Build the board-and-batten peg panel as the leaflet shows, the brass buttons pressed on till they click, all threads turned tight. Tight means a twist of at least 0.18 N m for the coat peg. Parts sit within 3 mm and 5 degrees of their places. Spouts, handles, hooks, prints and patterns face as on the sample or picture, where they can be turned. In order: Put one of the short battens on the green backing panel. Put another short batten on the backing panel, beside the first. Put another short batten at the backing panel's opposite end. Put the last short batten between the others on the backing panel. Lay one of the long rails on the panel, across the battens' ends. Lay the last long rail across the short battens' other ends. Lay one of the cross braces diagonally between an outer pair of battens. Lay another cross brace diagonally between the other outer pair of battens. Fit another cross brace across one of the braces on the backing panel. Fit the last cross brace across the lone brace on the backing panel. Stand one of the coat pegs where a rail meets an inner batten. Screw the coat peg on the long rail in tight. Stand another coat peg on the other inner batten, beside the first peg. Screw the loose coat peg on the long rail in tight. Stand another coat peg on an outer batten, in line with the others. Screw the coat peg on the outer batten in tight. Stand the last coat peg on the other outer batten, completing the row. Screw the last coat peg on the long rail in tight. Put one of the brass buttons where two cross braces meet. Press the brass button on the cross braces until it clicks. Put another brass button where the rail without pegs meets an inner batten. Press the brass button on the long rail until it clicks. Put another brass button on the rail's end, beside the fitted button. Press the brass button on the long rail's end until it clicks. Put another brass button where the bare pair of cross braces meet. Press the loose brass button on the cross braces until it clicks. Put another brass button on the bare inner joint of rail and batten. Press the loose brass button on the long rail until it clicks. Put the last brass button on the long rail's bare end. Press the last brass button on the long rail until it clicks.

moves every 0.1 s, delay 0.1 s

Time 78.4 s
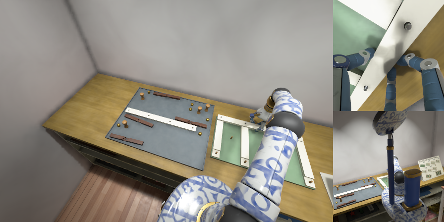C551 R641687372498600494532507595035t500465647i514516643m486515643e597599313

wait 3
R499497500499500499500
R499495500
R500497500499500499500
R501500500
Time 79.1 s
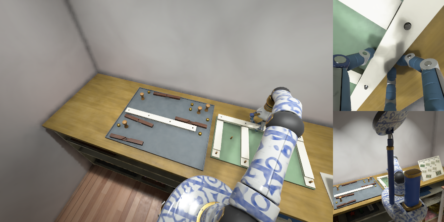C551 R641686372499600493532507595035t500465647i514515643m486515643e596599313

R500502500
R498501501
R498502501
R499504500
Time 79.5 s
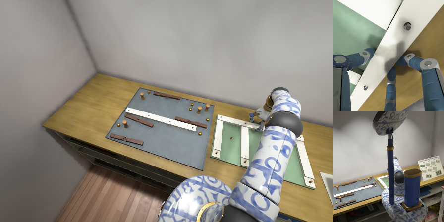C551 R640687372500600492532507595035t500465647i513515643m486515643e596599313

R500505500
R500504500
hold
hold
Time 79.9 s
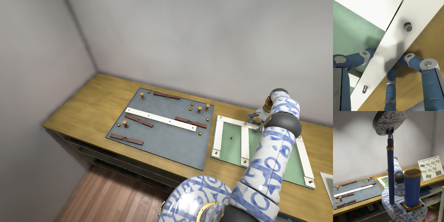C551 R641689372500600492532507595035t500465647i513515643m486515643e596600314

R500499500t500518494i492492495m508492495
Rt500508498i497495498m503495498
R499498500t500499500i501500500m499500500
hold
Rt500499499i502500500m498500500
Rt500498499i503501500m498501500
Rt500497500i504501500m496501500
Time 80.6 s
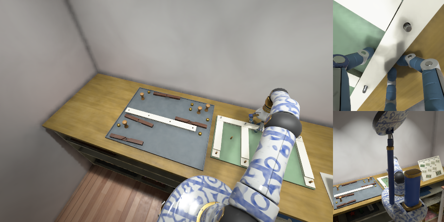C551 R640688372500600492532507595038t500463647i514517643m485517643e596600314

R500497499t500491500i518506502m482506502
R499488500t500493500i518504503m482504503
R495478501t500501500i512501503m489501503
R481476502t500501500i508501502m493501502
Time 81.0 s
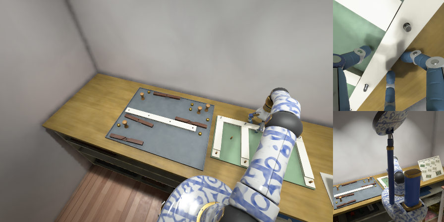C551 R640686372500600492532507595059t500455647i527520645m472520645e596599313

R465478504t500502500i504500501m496500501
R454482505501500500500t500501500
R448486506i502500500
R445490506
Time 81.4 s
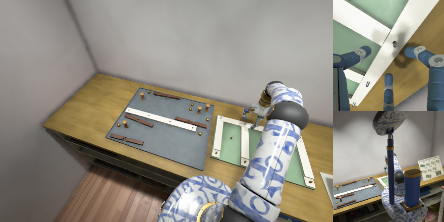C551 R630678373500600493532507595066t500457647i534521646m466521647e589584313

R444492507500500501500
R445494507501500501500
R445495506
R444496506m499500500
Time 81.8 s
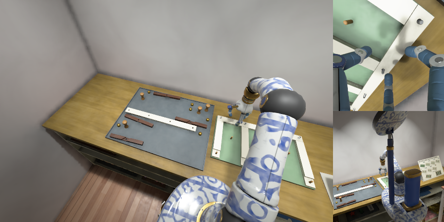C551 R607674376500600494532506595066t500458647i536521646m465520647e577573313

R444496507501500500500
R445497507
R445498506
R445498507
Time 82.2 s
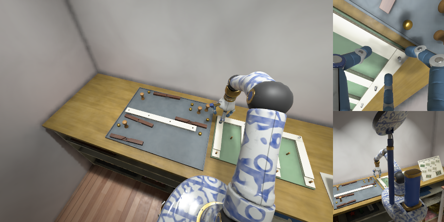C551 R580672379501600496532504595066t500458647i536521646m464520647e565568314

R445498507501500501500
R444499506
R444500506501500500500
R445500506
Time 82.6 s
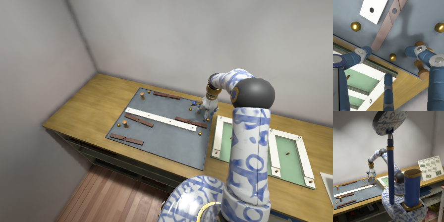C551 R556672382500600497532503595067t500458647i536521646m464520647e554566315

R445500506501500500500
R445500506
R444501507
R444502507501500501500
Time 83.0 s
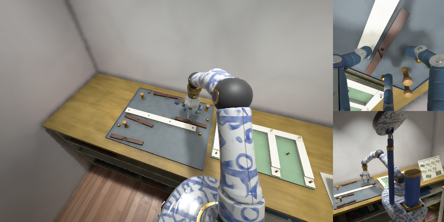C551 R533672384501600498532502595067t500458647i536521646m464520647e542568316

R444502507
R444502506502500500500
R445503506
R447504506
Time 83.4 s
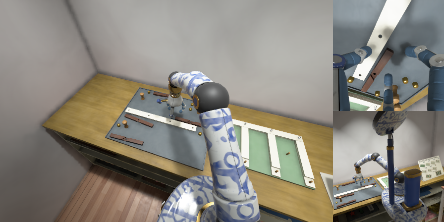C551 R512673387500600498532502595067t500458647i536521646m464520647e529574318

R452506506
R464509504501500501500
R477511503
R490508501
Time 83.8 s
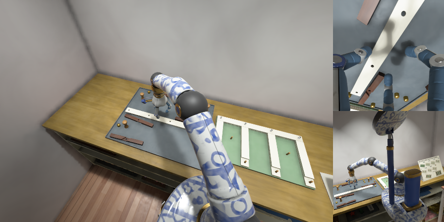C551 R489675389501600499532500595067t500458647i536521646m464520647e519583320

R497503500501500500500
hold
hold
hold
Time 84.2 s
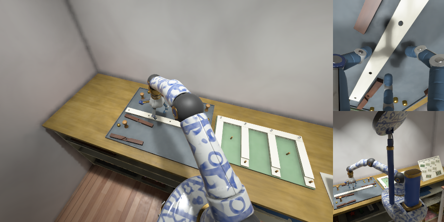C551 R486678389501600500532500595067t500458647i536521646m464520647e517585320

hold
R501505500500500501500
R502510500499500501500
R503514501
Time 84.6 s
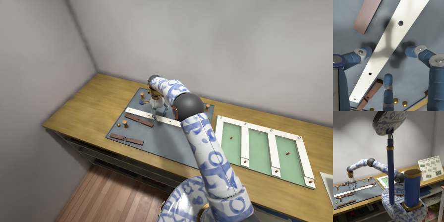C551 R486678389500600500532500595067t500458647i536521646m464520647e517585321

R502516500
R501516500
R500516499
R500512500
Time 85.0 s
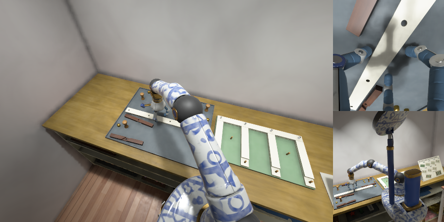C551 R487686390500600499532501595067t500458647i536521646m464520647e517589322

R500508500t500503500i498499500m503499500
R500504500t500508500i493496500m507496500
R500502500t500512500i490494500m510494500
Rt500509500i490494500m510494500
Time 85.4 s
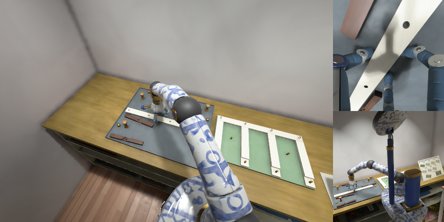C551 R487689389500600499532501595058t500463647i532519646m468518647e517591323

Rt500503499i498498499m503498499
Rt500509496i492493496m509493496
Rt500517494i484489493m516488492
R500500500t500519493i483487492m517487491
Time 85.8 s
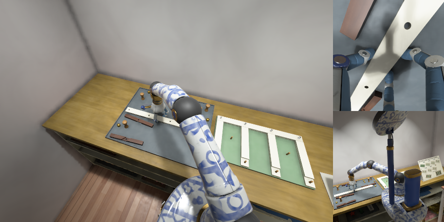C551 R487689389500600499532501595050t500465647i527517646m473517646e517591323

Rt500521493i485487493m515486493
Rt500522492i491487495m509487495
Rt500520493i493487496m507486496
R500498500i494486496
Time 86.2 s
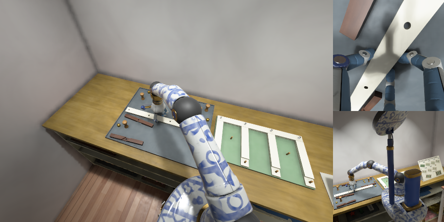C551 R487689390500600499532501595040t500465646i519516644m481515644e517592323

R500490500i495485495m506485495
R502481498
R511474493500500501500i488489493m512489493
R522471487
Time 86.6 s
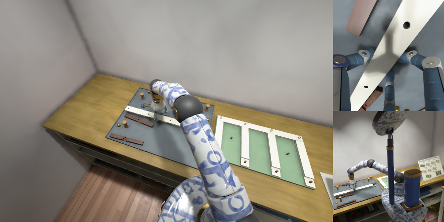C551 R488684389500600500532501595040t500465646i519515644m481515644e518589322

R534474481
R543479476499500500500
R548484473i493488496m507489496
R549487471498500500500i492489495m508489495
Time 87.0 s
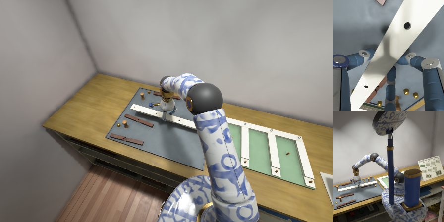C551 R503674381498600500532501595036t500465646i516515642m485515642e526572316

R549490471
R550492471
R550494471
R550495471498500499500
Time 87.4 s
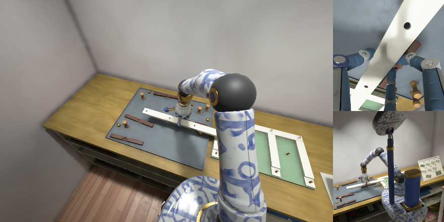C551 R524671368498600499532501595036t500465646i515515643m485515643e537558308

R550496471
R549497472498500500500
R550498472
R550499471
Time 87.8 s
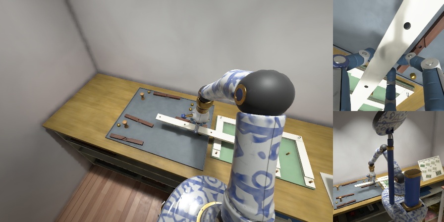C551 R542669358498600498532502595036t500465646i515515643m485515643e547551300

R550499471
R549499471
R550500472498500500500
R550501471
